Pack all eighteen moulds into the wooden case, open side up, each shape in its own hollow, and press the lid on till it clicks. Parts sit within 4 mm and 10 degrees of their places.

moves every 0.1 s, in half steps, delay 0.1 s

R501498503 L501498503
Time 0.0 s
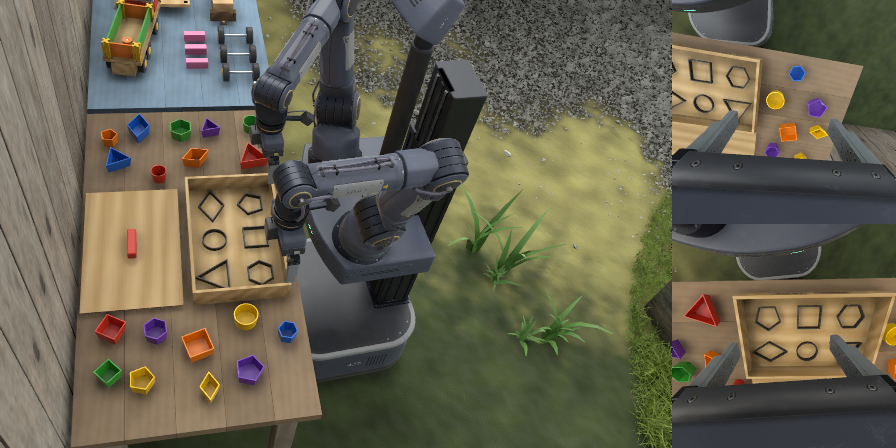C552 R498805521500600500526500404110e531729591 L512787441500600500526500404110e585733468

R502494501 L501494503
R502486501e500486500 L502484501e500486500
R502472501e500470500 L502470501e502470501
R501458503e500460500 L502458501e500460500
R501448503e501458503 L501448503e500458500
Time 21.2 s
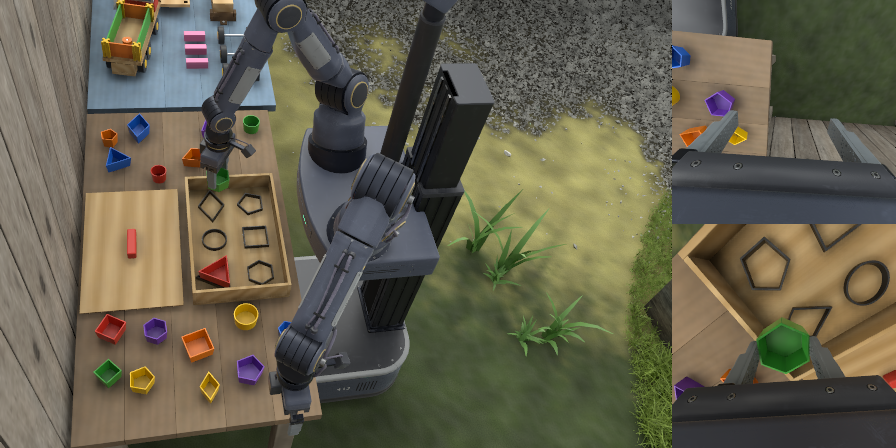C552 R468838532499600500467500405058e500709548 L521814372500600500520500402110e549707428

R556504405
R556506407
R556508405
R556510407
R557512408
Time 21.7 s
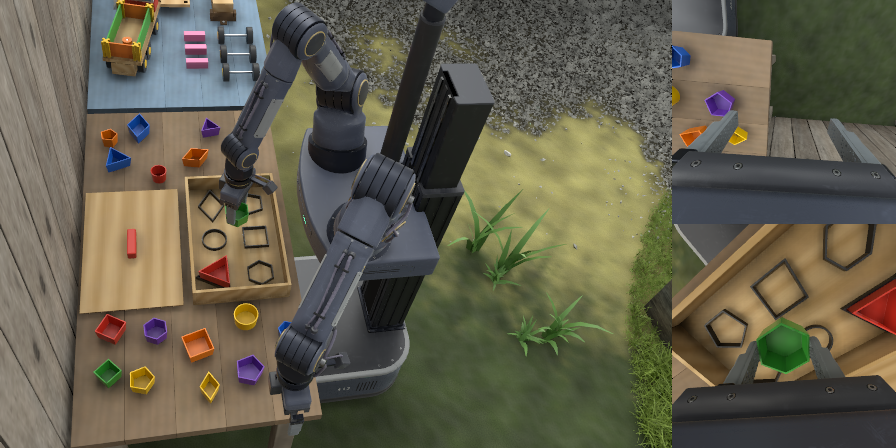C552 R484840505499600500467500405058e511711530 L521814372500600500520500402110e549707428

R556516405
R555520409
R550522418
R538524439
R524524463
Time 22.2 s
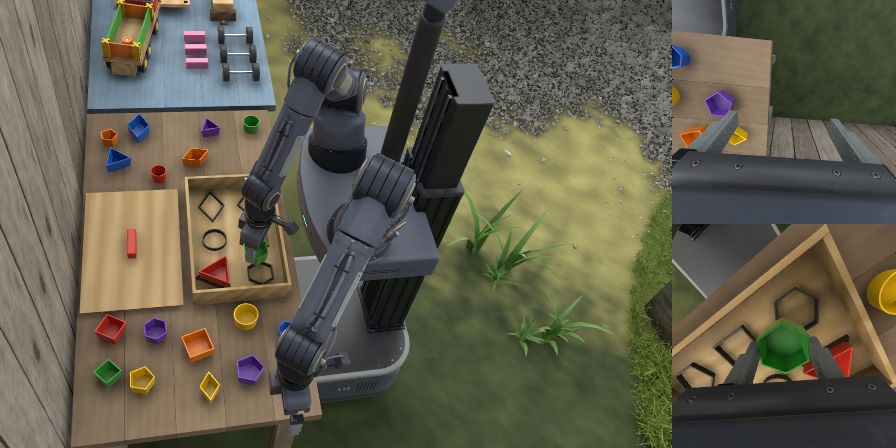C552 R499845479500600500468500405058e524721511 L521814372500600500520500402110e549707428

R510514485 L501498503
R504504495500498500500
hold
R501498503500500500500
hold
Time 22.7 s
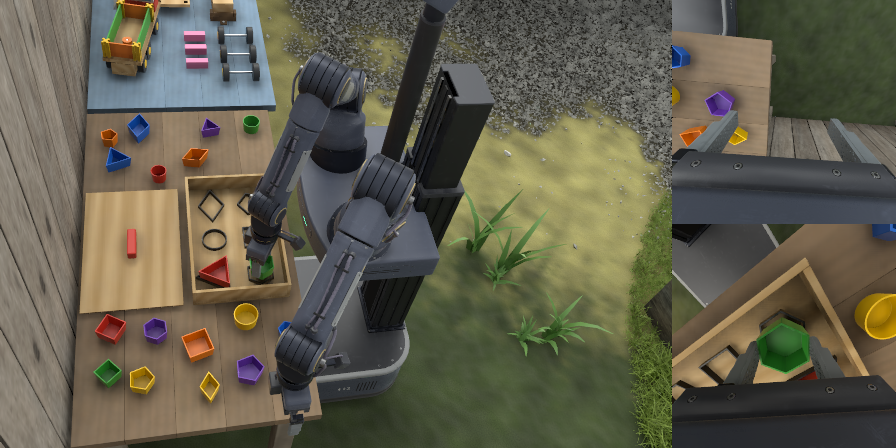C552 R501848475500600500468500405058e524723509 L521814372500600500520500402110e549707428

hold
hold
R500498504
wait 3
R502510501
R502520501
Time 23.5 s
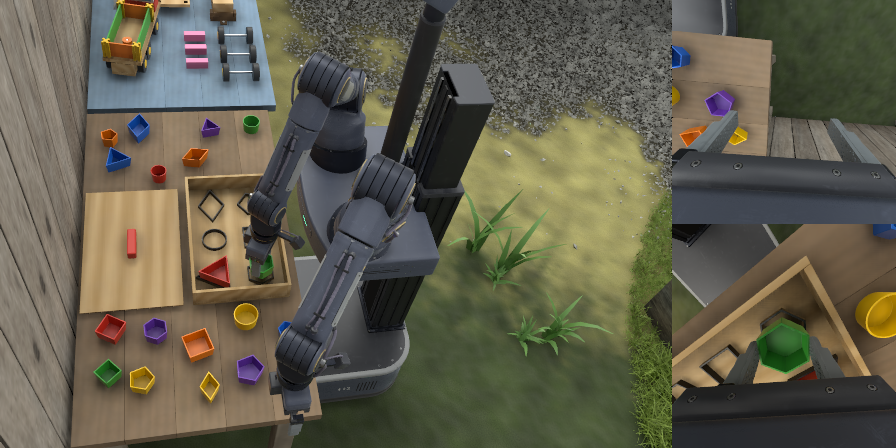C552 R501849475500600500468500405058e524723509 L521814372500600500520500402110e549707428

R501522503
R501518503
R501512503
R501506503500500500510
R501502503500500500508
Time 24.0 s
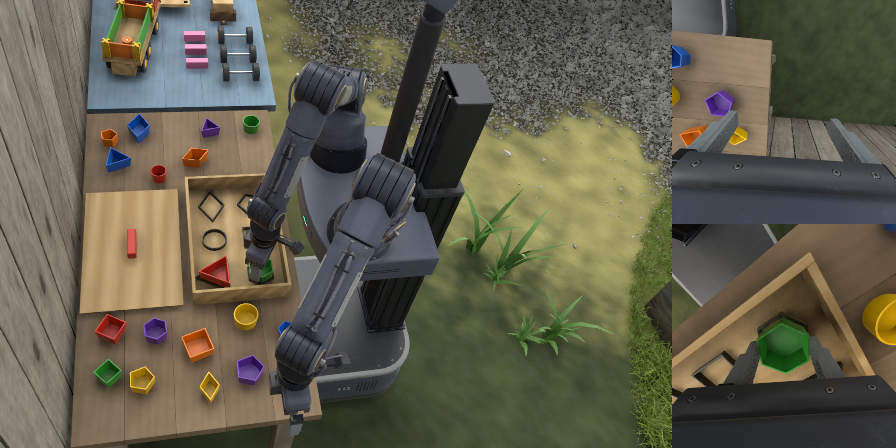C552 R501854475500600500468500405058e523726507 L521814372500600500520500402110e549707428

hold
hold
hold
hold
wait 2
R501476503
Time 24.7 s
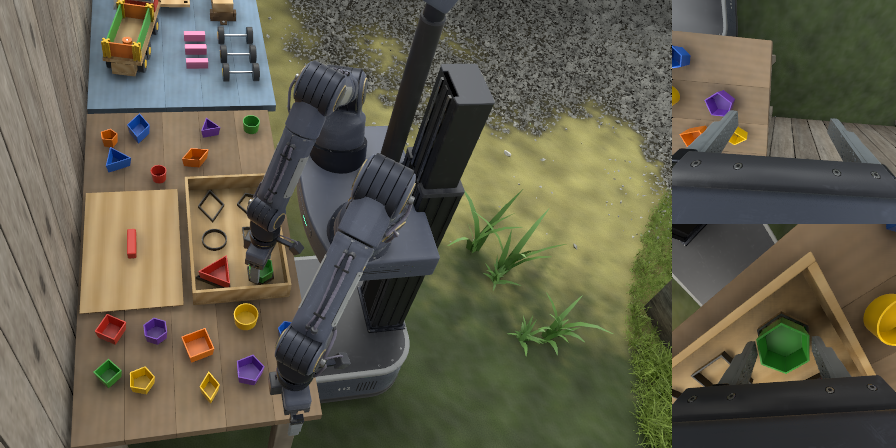C552 R501854475500600500468500405066e523726507 L521814372500600500520500402110e549707428

R497458507500500500505
R476460531500504500500
R455472556500508500500
R439480573498510499500
R433486579500510500500
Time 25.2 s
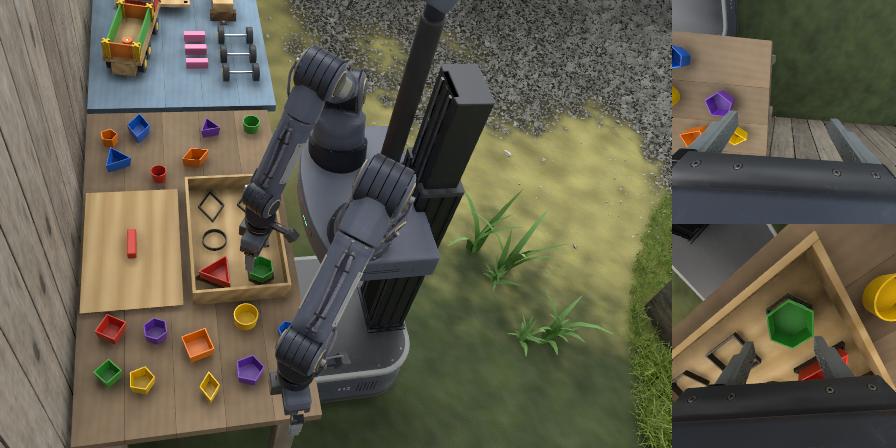C552 R496846481500600500465500406071e521720513 L521814372500600500520500402110e549707428

R432490583500512500500
R433492581500512500500
R433492583500512500500
R433494585500510500500
R434494582502510501500
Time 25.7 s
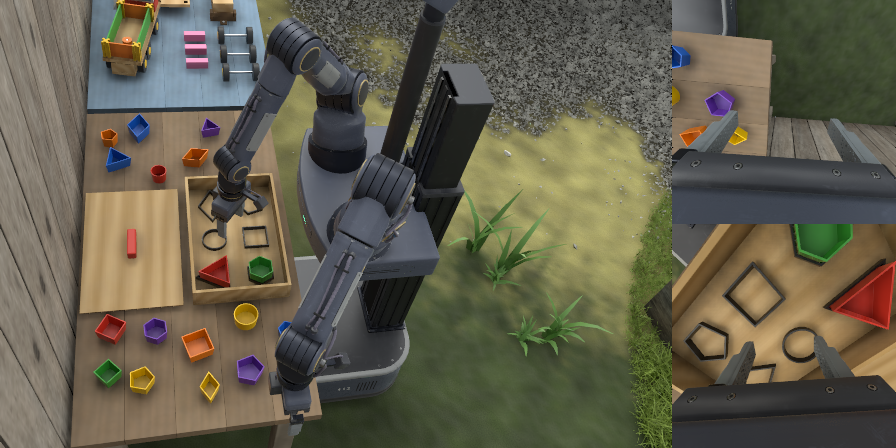C552 R477843503500600499455500410071e506716527 L521814372500600500520500402110e549707428

R433494581501512503500
R432496583499512502500
R431498584500512500500
R432498583500512500500
R432496583500510500500
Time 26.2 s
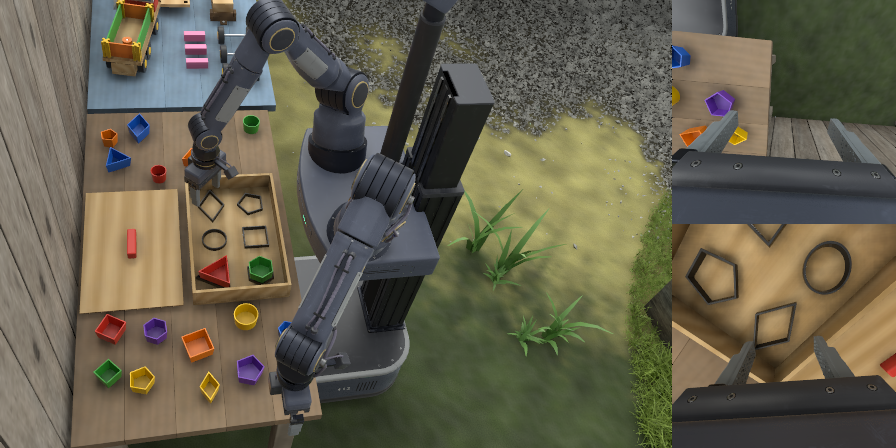C552 R459843525500600499446500416071e494716541 L521814372500600500520500402110e549707428

R432498583500510500500
R432498583502512501500
R432498583502512501500
R432500583499512502500
R431500584499512502500
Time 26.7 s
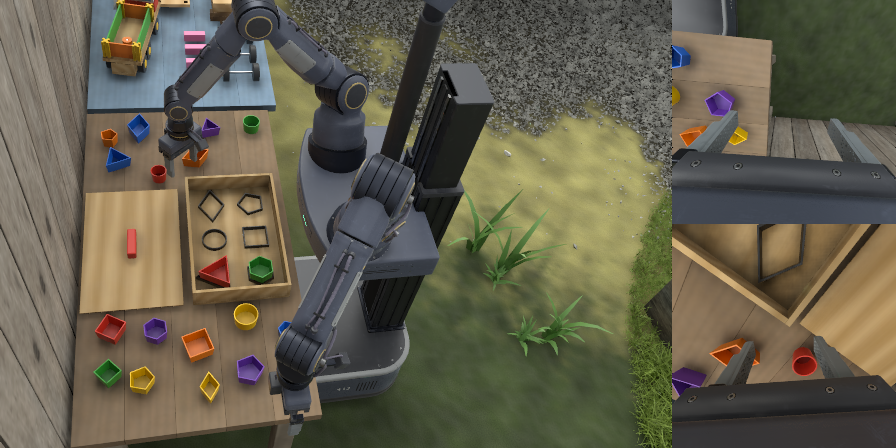C552 R440842547500600500438500422071e484719554 L521814372500600500520500402110e549708427

R433500581500510500500
R433502579500510500500
R432504583500512500500
R433504583500512500500
R432504583499512502500
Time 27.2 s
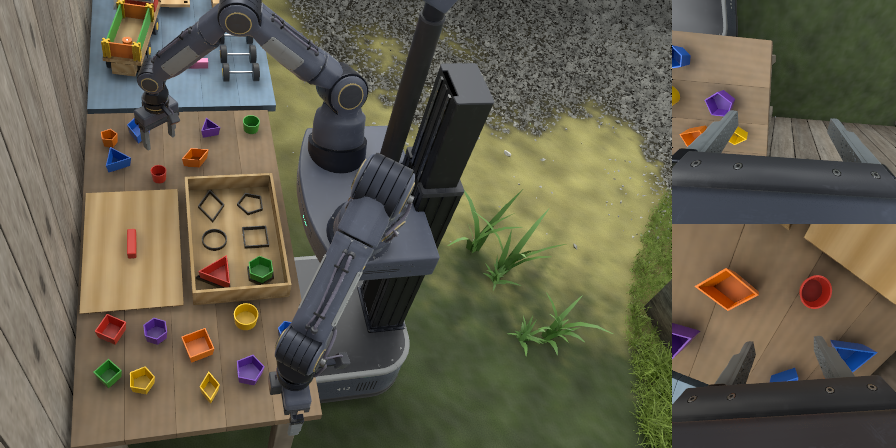C552 R421843569500600499430500429071e475727566 L521814372500600500520500402110e549708427

R436506578501510503500
R440510574502510501500
R454512555500508500500
R470512535
R487506518
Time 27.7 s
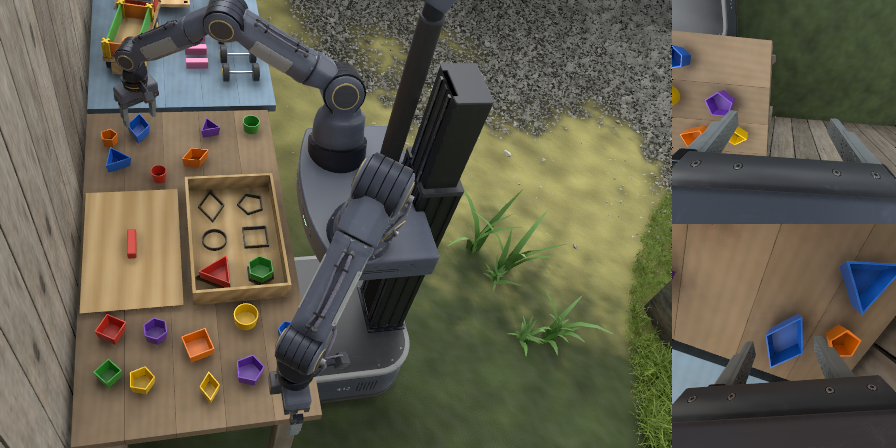C552 R405845589501600500423500436071e467741576 L520813372500600500520500402110e549707427

hold
hold
hold
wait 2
R503500499
hold
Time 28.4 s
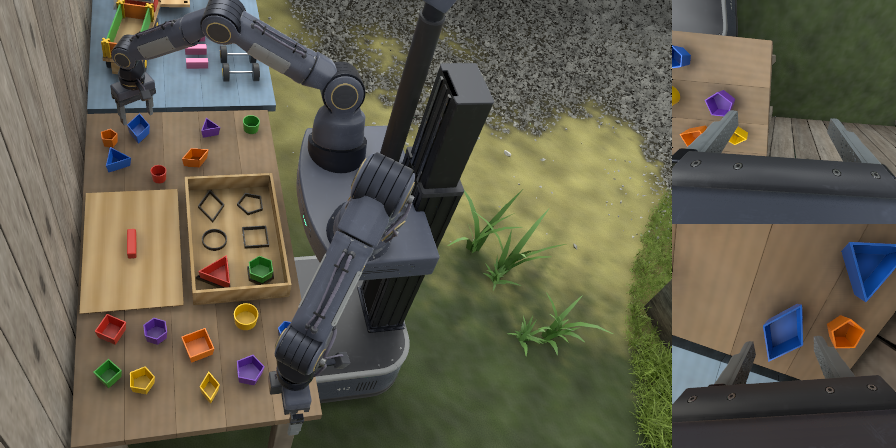C552 R403846591500600500423500436071e466743577 L521813372500600500520500402110e549707428

hold
hold
R502518501500502500500
R503536499
R502540501
R502530501
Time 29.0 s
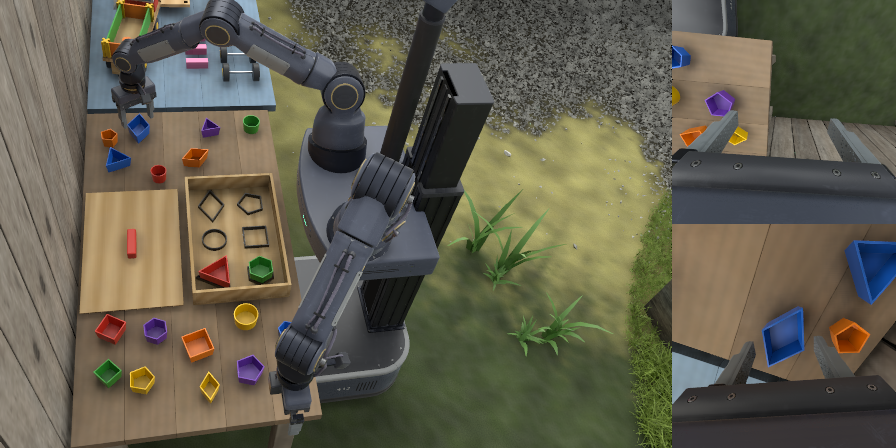C552 R403850590500600500423500436071e465745577 L521813372500600500520500402110e549707428

R502520501
R502510501
R502504501
hold
hold
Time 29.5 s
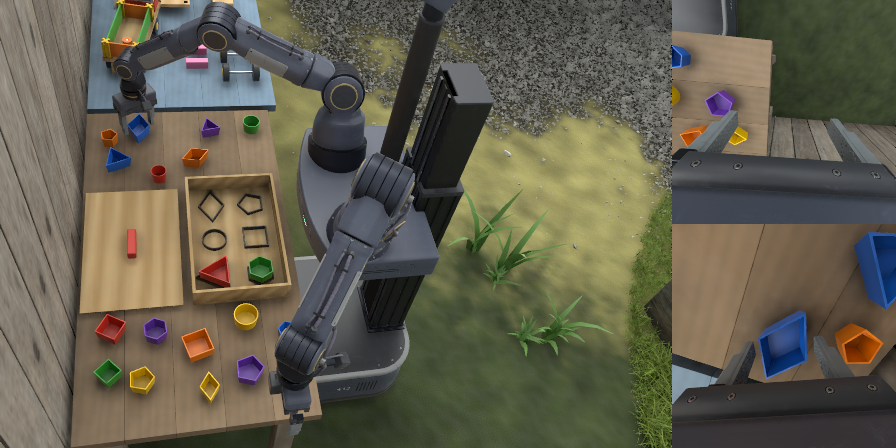C552 R403856591500600500423500437071e463749577 L521813372500600500520500402110e549707428

R502498501500500500479
hold
hold
hold
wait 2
R503496499
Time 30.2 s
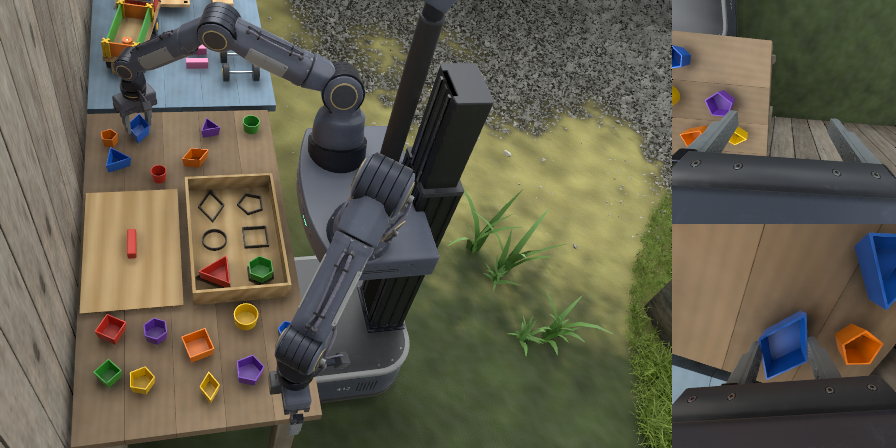C552 R403856590500600500423500437053e463749577 L521813372500600500520500402110e549707428

R511482492
R523464480
R542456458500498500500
R558456439
R567460430500498500500
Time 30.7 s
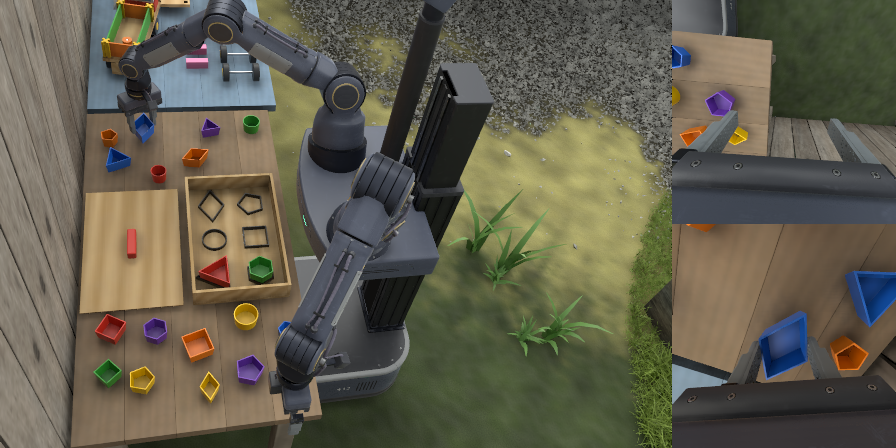C552 R410849584500600500423500436053e467740574 L521813372500600500520500402110e549707428

R569462429500496500500
R571464430
R571468430500498500500
R571472425
R571474425500498500500
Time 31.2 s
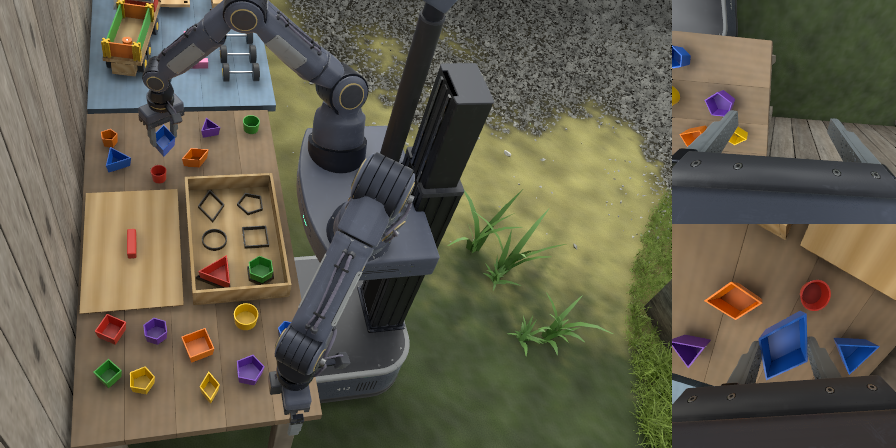C552 R428839564499600500425499434053e479723564 L521814372500600500520500402110e549707428

R572476428501496498500
R572480428
R570488427498498499500
R574494424498498499500
R574504424
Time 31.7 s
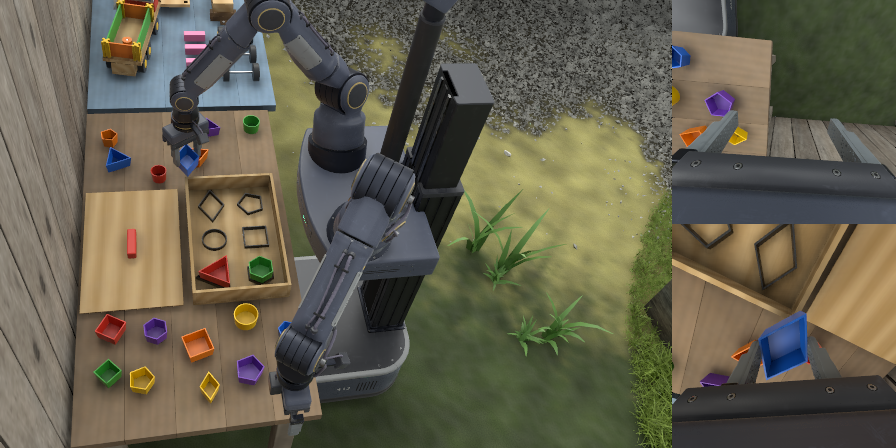C552 R449834541500600500426500432053e494712551 L521814372500600500520500402110e549708427

R569516429500498500500
R560538440500496500500
R547554454
R529554472
R515542487
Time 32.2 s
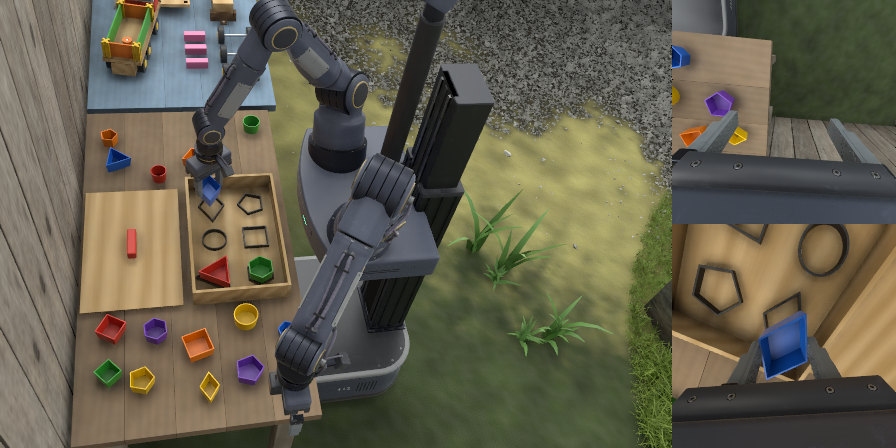C552 R463844527500600500428500431053e497714540 L521814372500600500520500402110e549708428

R504522500
hold
hold
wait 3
R499500502
hold
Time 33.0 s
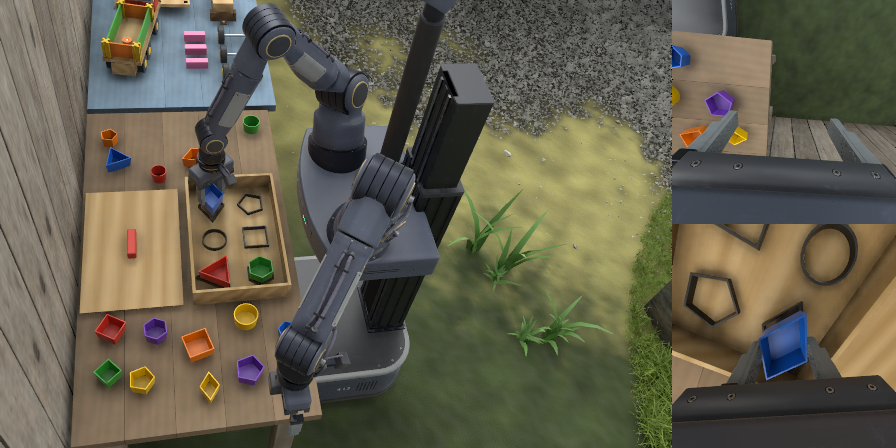C552 R464848526500600500428500431053e494718537 L521814372500600500520500402110e549707428

hold
R501498503
hold
R501500503
R501510503
R501520503
R501524503
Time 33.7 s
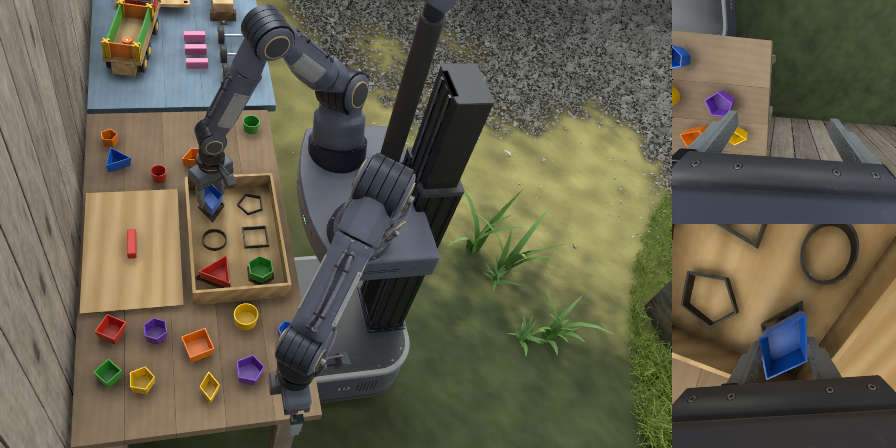C552 R463850526500600500428500431053e492719536 L521814372500600500520500402110e549707428

R502518501
R502512501
R501506503498500499510
R501502503498500499509
hold
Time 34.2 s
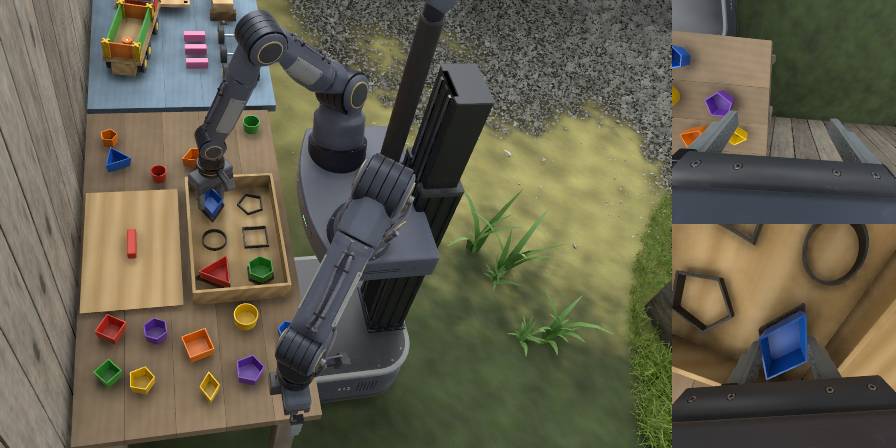C552 R463854526500600500428500431053e490722536 L521814372500600500520500402110e549707428

hold
hold
hold
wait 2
R501474503
R499450506500496500500
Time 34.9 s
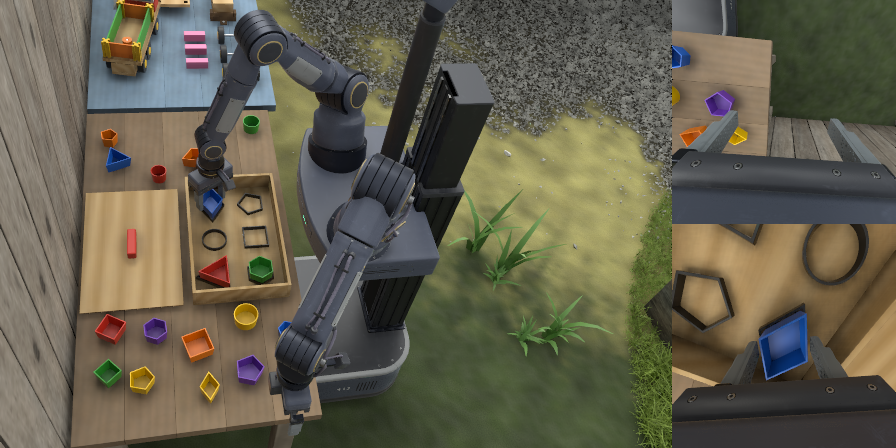C552 R463853526500600500428500431062e490722536 L521814372500600500520500402110e549707428

R494448526502486501500
R485460546500476500500
R479474559500468500500
R477486562500466500500
R478494565500466500500
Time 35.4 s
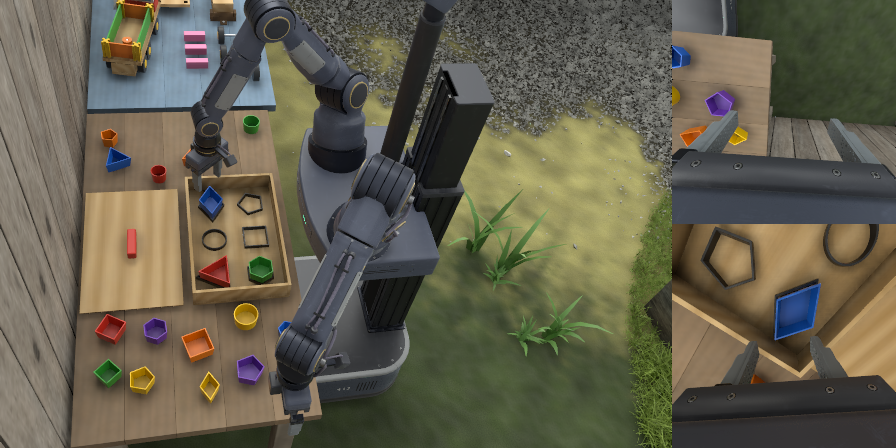C552 R460843536500600500443500418062e493714546 L521814372500600500520500402110e549707428

R476496564500464500500
R477500562500466500500
R476502564500466500500
R478506565502464501500
R477506562502464501500
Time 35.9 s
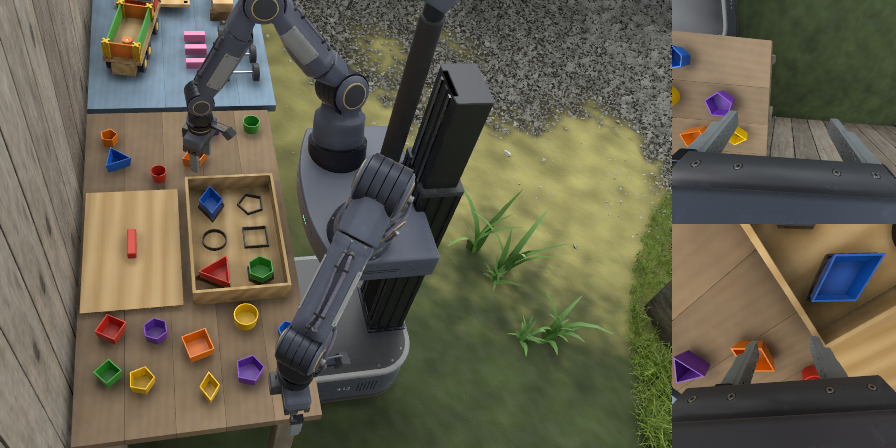C552 R452843555500600500476500403062e487715565 L521814372500600500520500402110e549708427

R478508560500468500500
R480510557500470500500
R483512545499476502500
R491512529499484502500
R495508515500492500500
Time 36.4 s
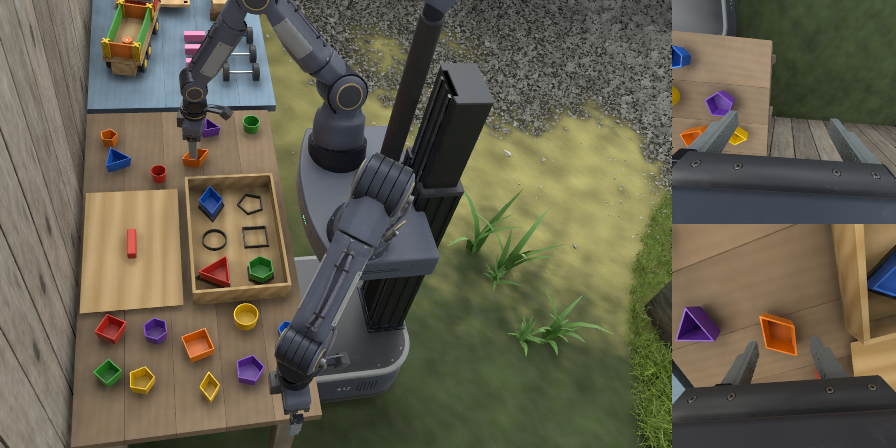C552 R447845567500600500499500400062e484717575 L521814372500600500520500402110e549708427

hold
hold
hold
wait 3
R504500500
hold
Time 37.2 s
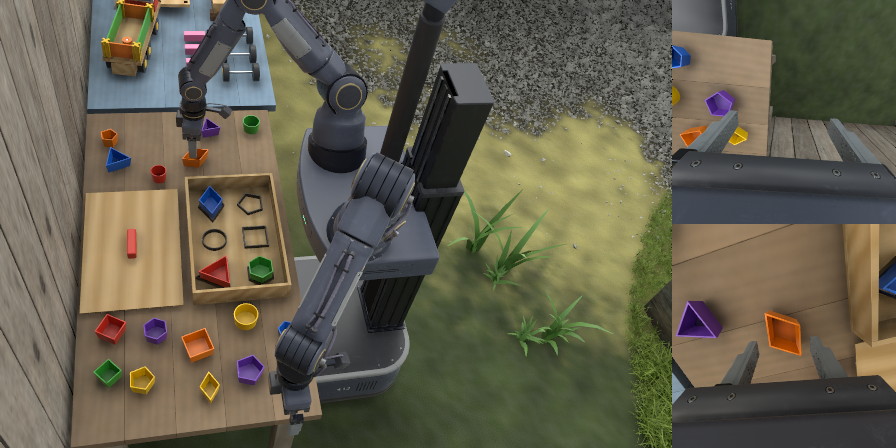C552 R447846568500600500501500400062e483718576 L521814372500600500520500402110e549708427

hold
hold
R499514502
R499530502
R501534503
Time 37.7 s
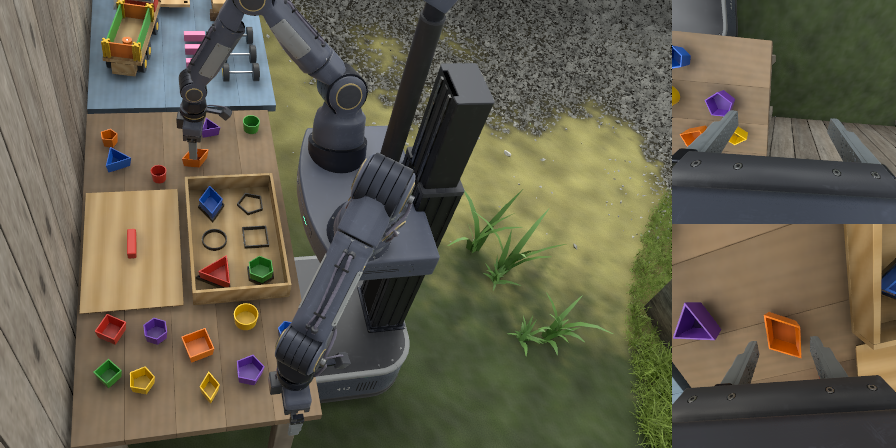C552 R447850568500600500501500400062e481720575 L521814372500600500520500402110e549708427

R502526501
R502514501
R502508501
hold
hold
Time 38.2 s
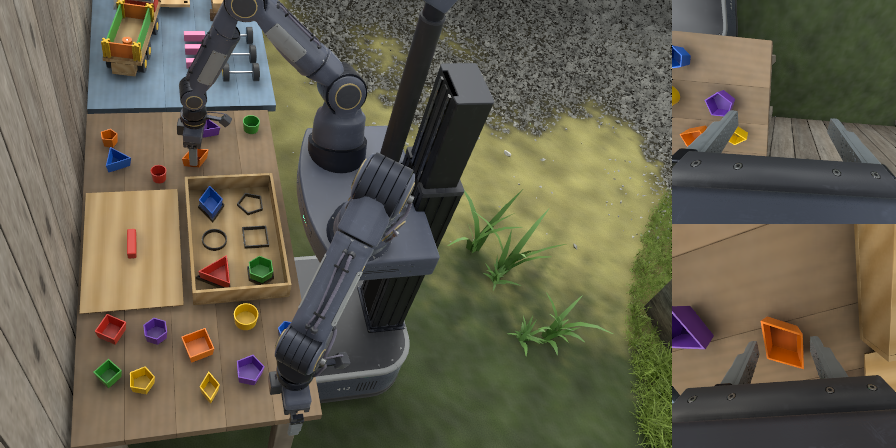C552 R447854568500600500501500400062e478723575 L521814372500600500520500402110e549708427

R501500503500500500480
hold
hold
hold
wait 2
R501494498
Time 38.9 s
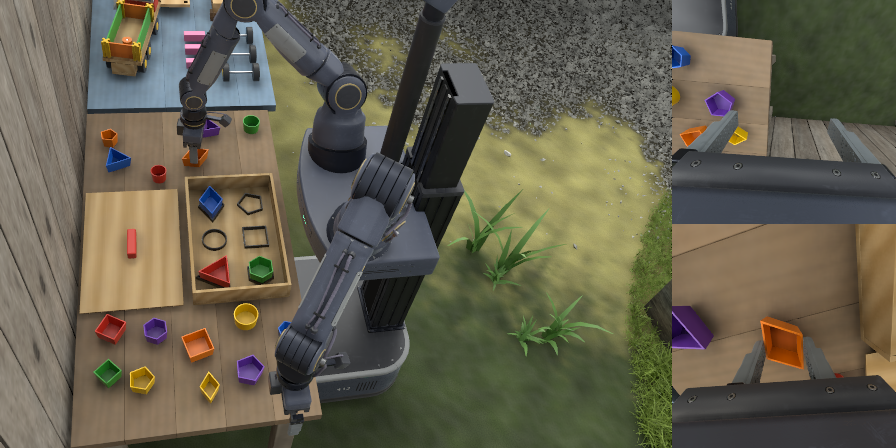C552 R447854568500600500501500400045e478724575 L521814372500600500520500402110e549708427

R503470495500496500500
R507444490499490502500
R513436477499480502500
R517446464500470500500
R518460458501464498500
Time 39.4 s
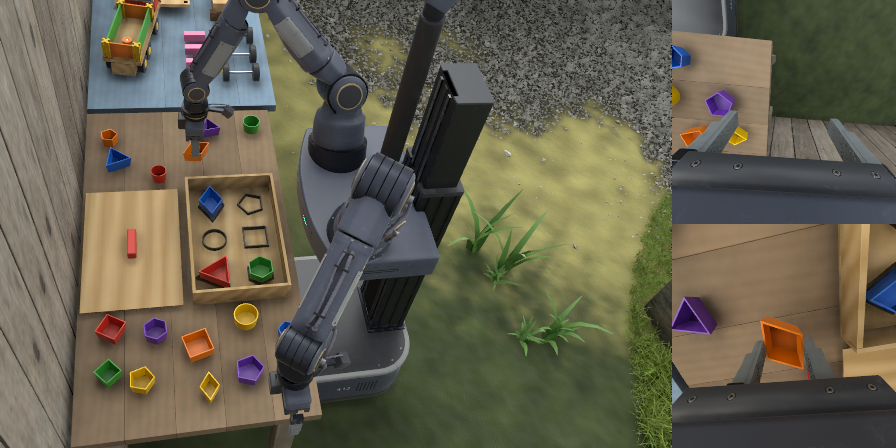C552 R449843564499600500512500401045e485717575 L521813372500600500520500402110e549707427

R519470456501462498500
R519478456500464500500
R520482454500462500500
R519486456500462500500
R518490458500464500500
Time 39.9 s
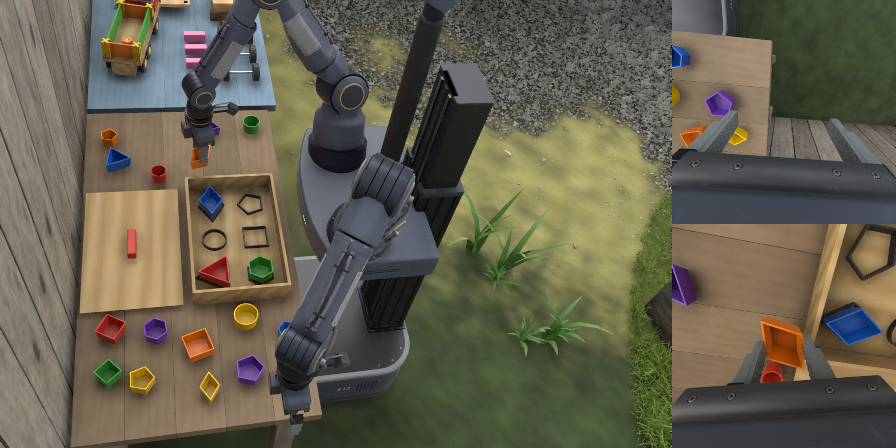C552 R453836551500600500546500411045e490712572 L521814372500600500520500402110e549708427

R519492456498464499500
R522494455498464499500
R521498457500464500500
R519500456499464502500
R518504458500464500500
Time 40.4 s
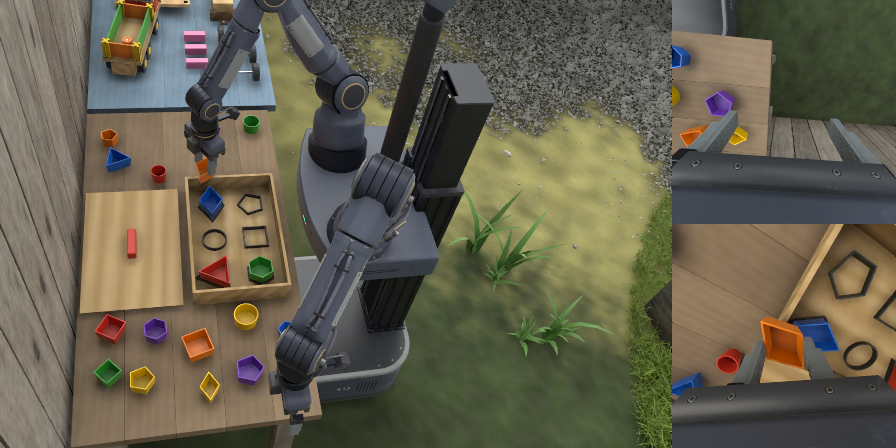C552 R458835539500600500573500431045e491711569 L521814372500600500520500402110e549708427

R520508459500464500500
R517512459500464500500
R518516462498468499500
R514522471498476499500
R509524482499484502500
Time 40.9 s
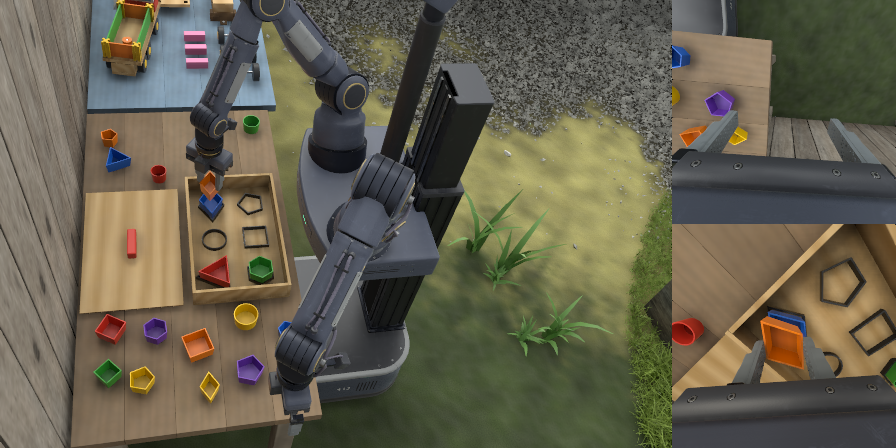C552 R463839527500600500591500459045e488714561 L521814372500600500520500402110e549708427

R503516493499492502500
hold
hold
hold
hold
R502518501
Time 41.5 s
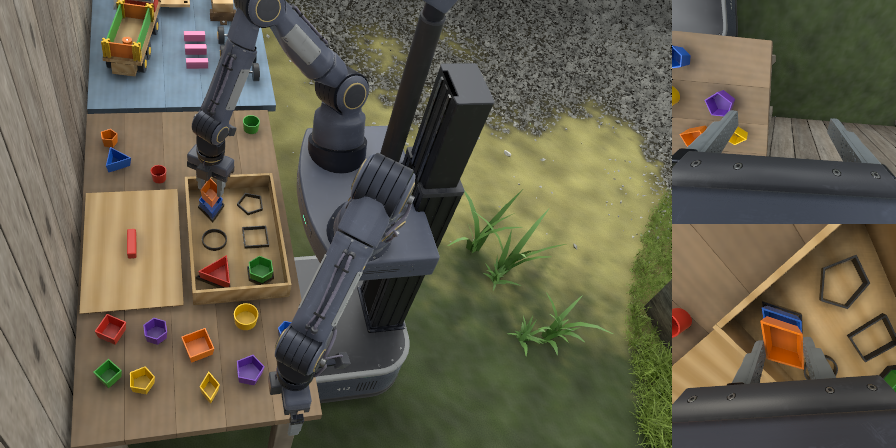C552 R463841526500600500593500463045e487715560 L521814372500600500520500402110e549708428

R502536501
R501538503
R501530503500500500500
R501520503
R502510501500500500510
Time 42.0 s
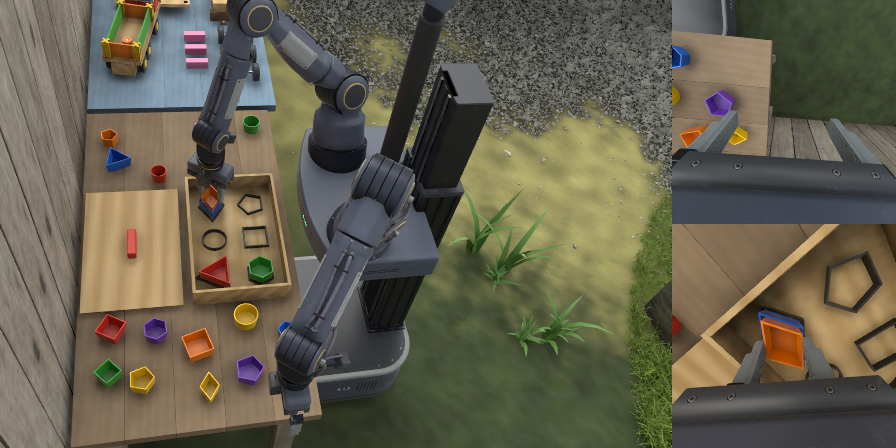C552 R464850526500600500593500463045e483721555 L521814372500600500520500402110e549708428

R502504501500500500508
hold
hold
hold
R501498503
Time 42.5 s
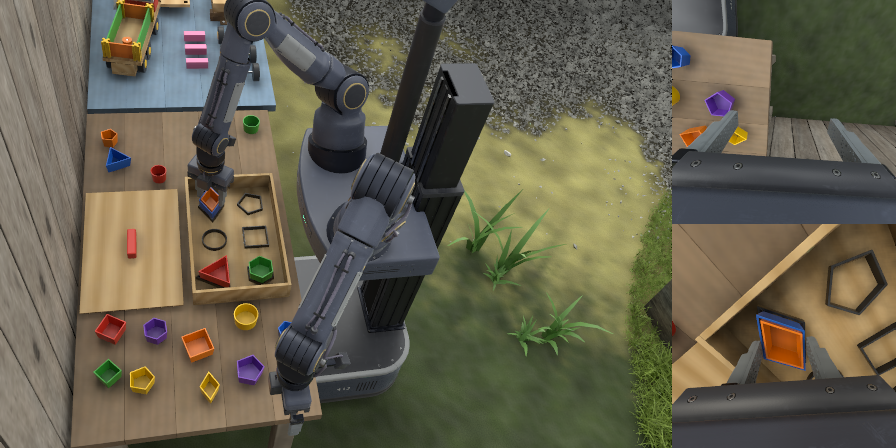C552 R463851526500600500593500463053e482721554 L521814372500600500520500402110e549708428

hold
hold
R490474506500504500519
R475452515500506500500
R447452528500514500500
R419466539500520500500
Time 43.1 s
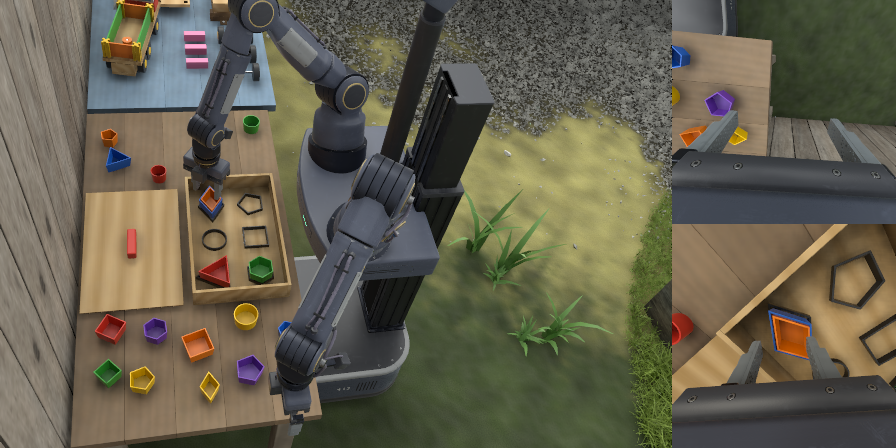C552 R459844528500600500591500459053e484718559 L521814372500600500520500402110e549707428

R404480547500524500500
R402490548500524500500
R401496550499526502500
R403500549499524502500
R403502549500524500500
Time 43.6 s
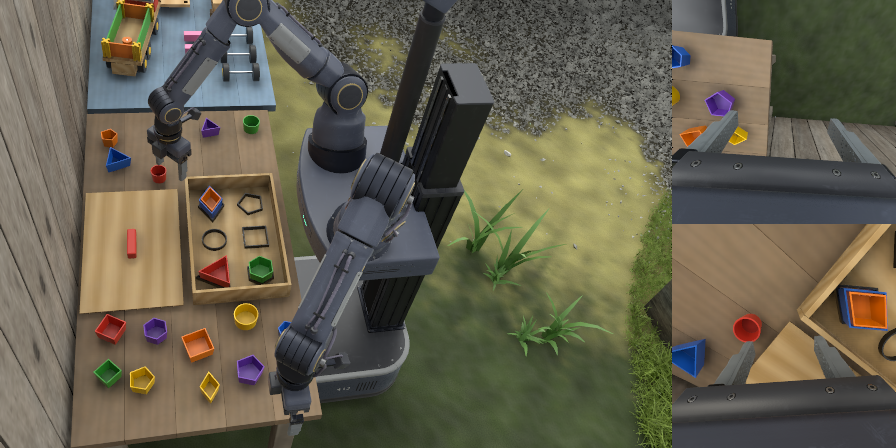C552 R433840541500600500579500439072e479723569 L520814372500600500520500402110e549708427

R402506548500524500500
R400508547501524503500
R402510548501526503500
R404512547499526502500
R410514544499522502500
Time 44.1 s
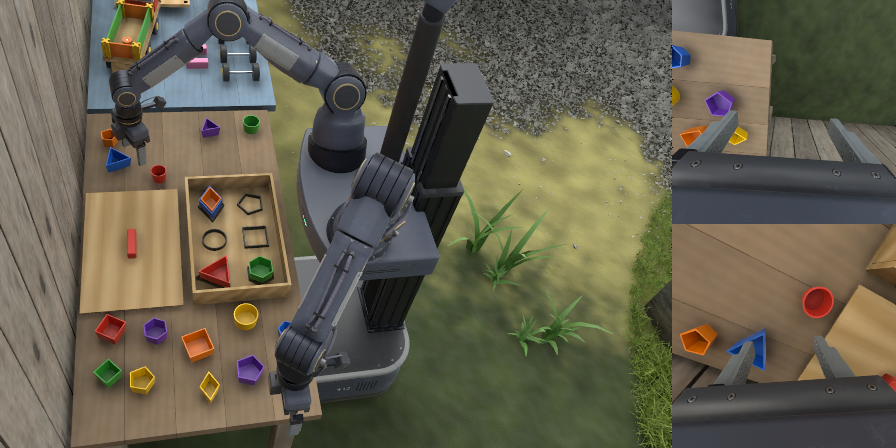C552 R406843553500600500563500423072e469737572 L521814372500600500520500402110e549707428

R433514534500516500500
R456514523502512501500
R477508511501506503500
hold
hold
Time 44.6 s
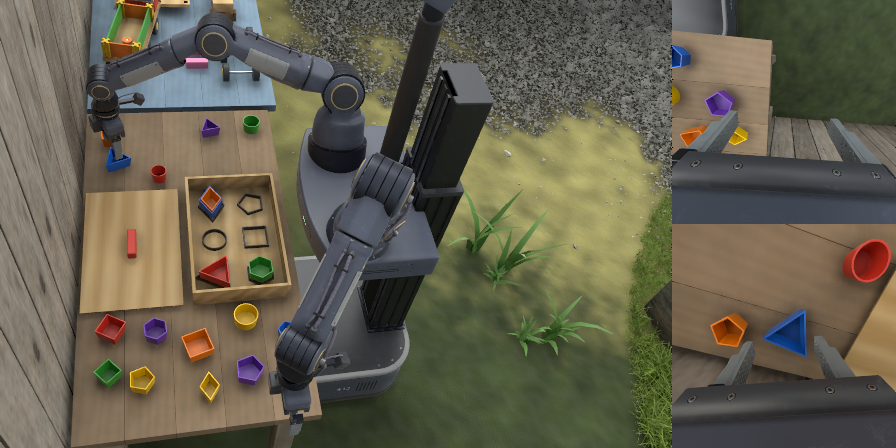C552 R393846560500600500554500416072e462752573 L520814372500600500520500402110e549707428

hold
R501498503
hold
R501498503
R499498502
hold
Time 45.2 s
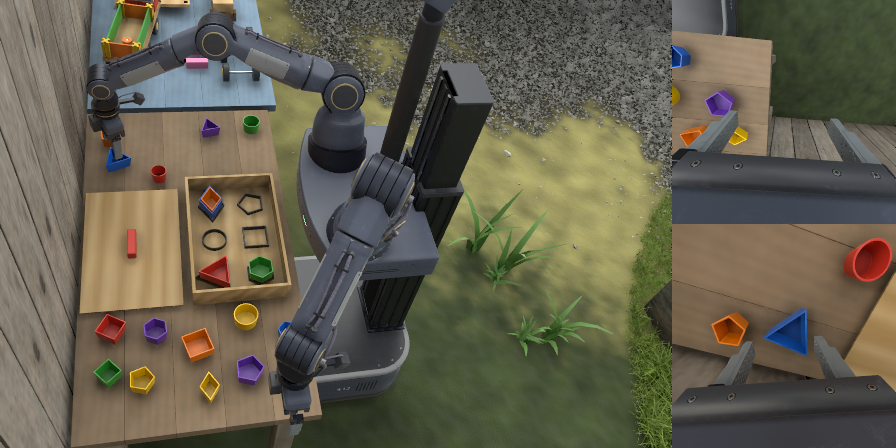C552 R392846560500600500554500416072e462752573 L521814372500600500520500402110e549707428

R502498501
hold
R502500501
R504516502
R504530502
R504534502
R504526502
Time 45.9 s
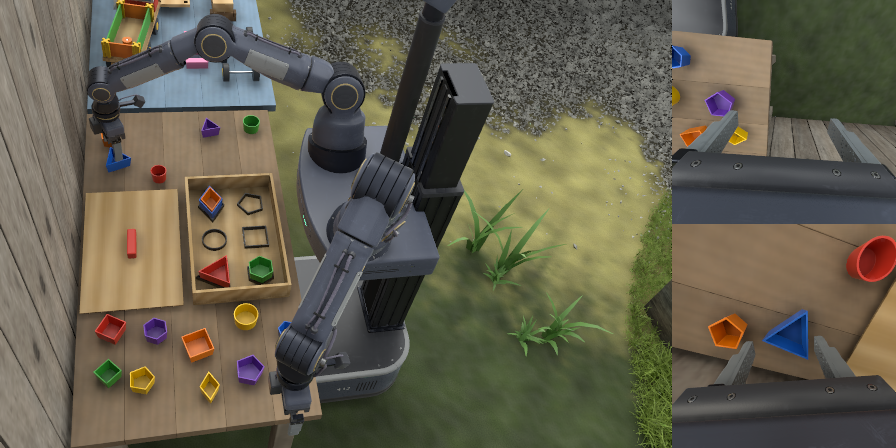C552 R392849560500600500554500416072e461754573 L521814372500600500520500402110e549707428

R504516502
R502508501
hold
hold
R502498501500500500487
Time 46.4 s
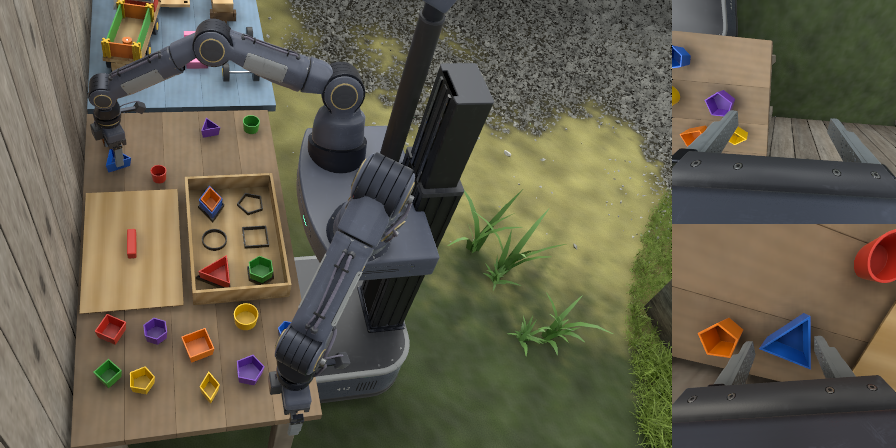C552 R393854560500600500554500416072e460757572 L521814372500600500520500402110e549707428

hold
hold
hold
R504496502
R512482494500504500500
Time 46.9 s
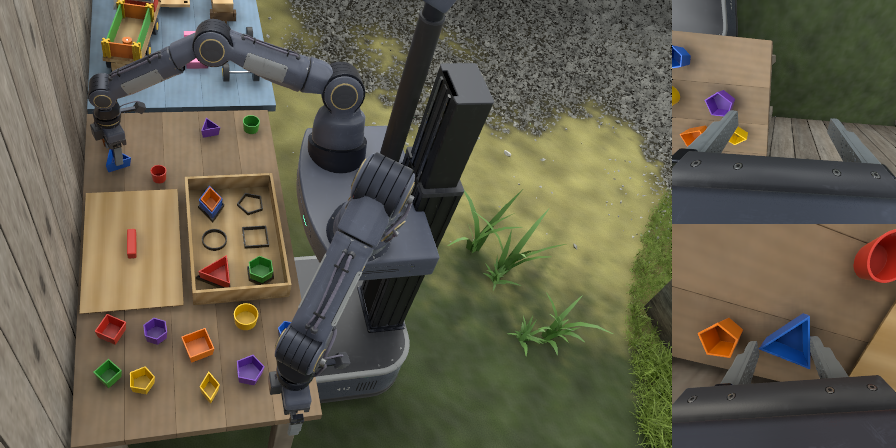C552 R393854560500600500554500416062e460757572 L521814372500600500520500402110e549707428

R523464480500508500500
R543460456500512500500
R562462436498518499500
R573466426498522499500
R573470426500522500500
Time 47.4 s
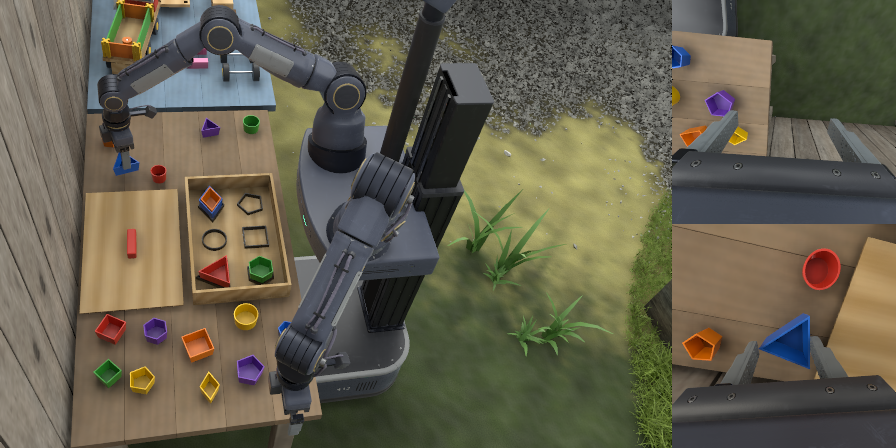C552 R403845549500600500544500410062e465745569 L521814372500600500520500402110e549707428

R576474424500522500500
R576478425500522500500
R575478427500522500500
R576480424498524499500
R574482424498524499500
